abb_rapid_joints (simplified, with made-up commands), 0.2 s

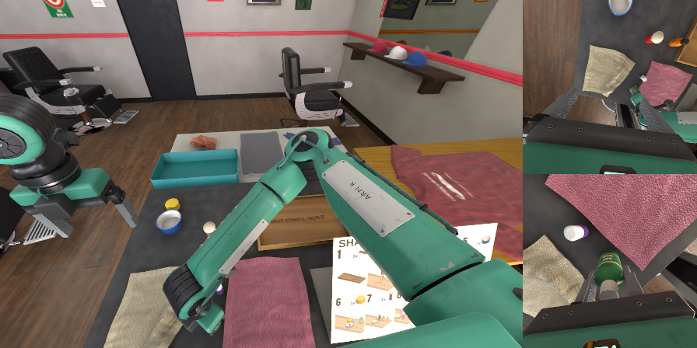R joints 88 -6 -119 113 -104 66 -11, 308 96 71, 1 -2 -100, -72 -70 0, 43. L joints 94 60 -73 129 105 -104 72, 420 255 371, 0 0 -100, 0 -100 0, 110. Torso joints 703. Base. Head -11 41. Camera 138 -13 703, 74 -14 -66, -19 -98 0
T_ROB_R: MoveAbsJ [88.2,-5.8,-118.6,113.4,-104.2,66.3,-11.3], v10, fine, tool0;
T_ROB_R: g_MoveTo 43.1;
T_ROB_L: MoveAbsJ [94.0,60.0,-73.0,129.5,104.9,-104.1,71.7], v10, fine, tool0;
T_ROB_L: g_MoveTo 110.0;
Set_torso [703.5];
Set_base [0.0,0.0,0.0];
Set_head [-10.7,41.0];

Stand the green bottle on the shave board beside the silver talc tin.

T_ROB_R: MoveAbsJ [88.7,-5.5,-118.1,114.0,-103.8,66.5,-11.1], v30, fine, tool0;
T_ROB_R: g_MoveTo 33.3;
Set_base [-0.1,0.1,0.0];
